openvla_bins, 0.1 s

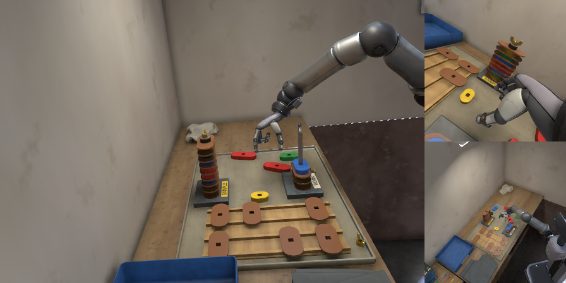R 177 21 1146, 9 100 -3, -99 10 9, 42, tips 12 2 104, 12 76 105, 5 36 62, -8 34 55. Base. Camera 622, -11 -92 -38

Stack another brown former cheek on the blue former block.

118 139 116 128 128 128 132 128 128 128 128 128 128 128 128 128 128 128 128 128 128 128
